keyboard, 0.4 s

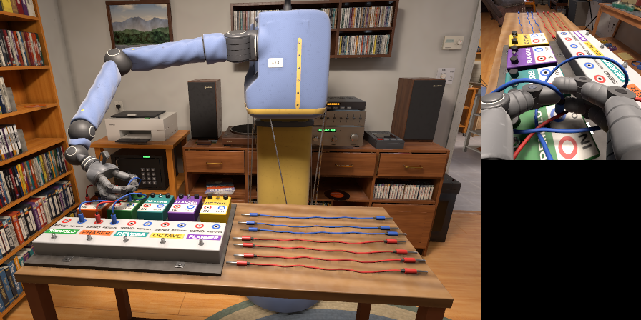R -384 430 911, 83 42 -37, -41 -1 -91, 0, tips 0 -11 156, 15 -1 156, -15 14 159. Base. Camera 537, 0 33 95, 100 1 0

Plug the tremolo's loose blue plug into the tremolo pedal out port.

> d1 f7 w2 index 0 -1 1 middle 0 -1 1
